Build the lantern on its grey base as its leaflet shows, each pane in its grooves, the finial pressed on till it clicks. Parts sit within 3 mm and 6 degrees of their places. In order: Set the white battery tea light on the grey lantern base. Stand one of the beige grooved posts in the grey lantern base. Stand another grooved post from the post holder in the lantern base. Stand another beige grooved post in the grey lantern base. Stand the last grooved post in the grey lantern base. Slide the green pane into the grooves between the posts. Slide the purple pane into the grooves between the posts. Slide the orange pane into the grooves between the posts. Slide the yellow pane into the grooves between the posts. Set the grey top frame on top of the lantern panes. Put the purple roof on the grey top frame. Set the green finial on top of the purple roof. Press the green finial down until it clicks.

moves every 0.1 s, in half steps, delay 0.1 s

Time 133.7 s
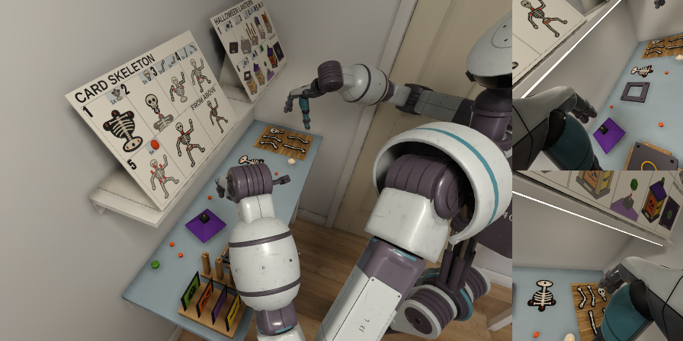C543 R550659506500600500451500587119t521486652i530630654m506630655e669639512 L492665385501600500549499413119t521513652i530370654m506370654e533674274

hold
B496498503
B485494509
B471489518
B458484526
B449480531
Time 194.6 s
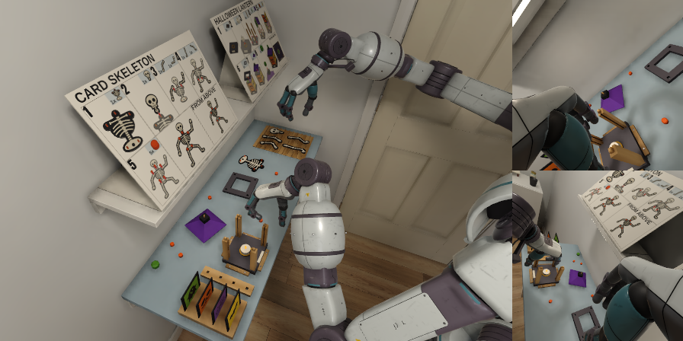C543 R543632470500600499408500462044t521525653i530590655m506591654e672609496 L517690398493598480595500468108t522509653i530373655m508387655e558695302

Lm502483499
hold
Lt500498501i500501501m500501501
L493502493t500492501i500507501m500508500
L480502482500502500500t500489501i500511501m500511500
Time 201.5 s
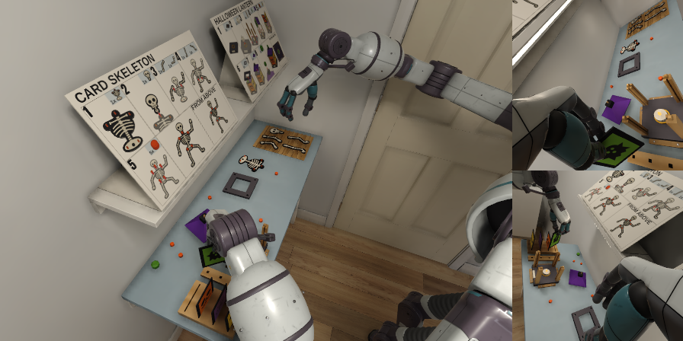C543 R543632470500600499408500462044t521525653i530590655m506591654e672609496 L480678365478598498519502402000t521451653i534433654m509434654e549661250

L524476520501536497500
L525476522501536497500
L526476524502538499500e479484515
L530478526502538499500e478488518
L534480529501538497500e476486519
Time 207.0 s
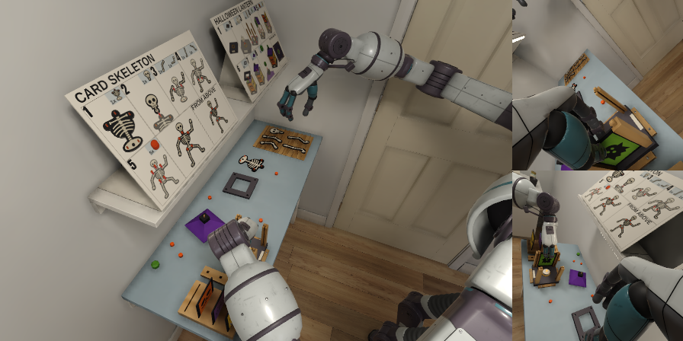C543 R543632470500600499408500462044t521525653i530590655m506591654e672609496 L496705377480597511458501409004t521455653i534429654m509430654e549666255

Lt500505500i500495500
Lt500503500
L500498500
L500482500
L498464497500498500500
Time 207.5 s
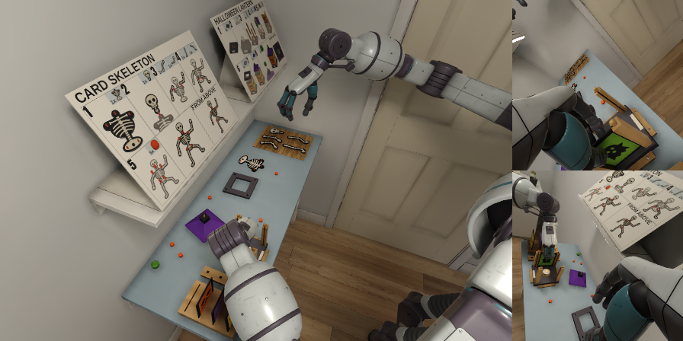C543 R543632470500600499408500462044t521525653i530590655m506591654e672609496 L496703377480597511458501409013t521459653i534425654m509426654e549666255

L493458481500492500500e501488486
L488464461499484498500
L485478448499474498500
L483492445500466500500
L486502454500464500500
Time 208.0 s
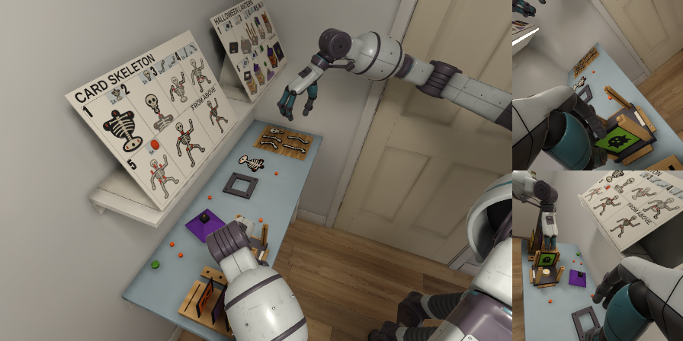C543 R543632470500600499408500462044t521525653i530590655m506591654e672609496 L492696367479598506476501403013t521459653i534425654m509426654e553664248

L488500470500462500500
L492498479500462500500
L495500484500462500500
L496502486498464501500
L494500487499464503500
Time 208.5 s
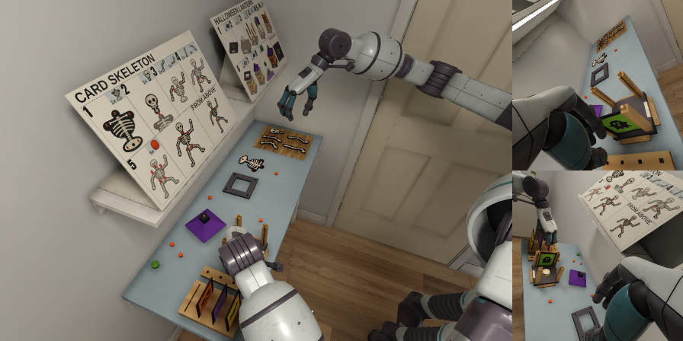C543 R543632470500600499408500462044t521525653i530590655m506591654e672609496 L490696360479598499511501401013t521459653i534425654m509426654e561668244

L494500487499464503500
L495500489500462500500e522530510
L495498489500462500500e520530514
L495500489500464500500e516526514
L495500489498464501500e514524515
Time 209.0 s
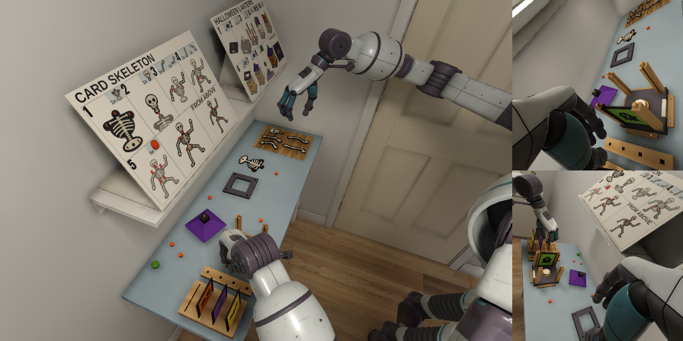C543 R543632470500600499408500462044t521525653i530590655m506591654e672609496 L488696356481598491548501412013t521459653i534425654m509426654e567675246

L495500489498464501500
L494498487500462500500
L495502484500462500500
L494500483498464501500
L492498479498464501500
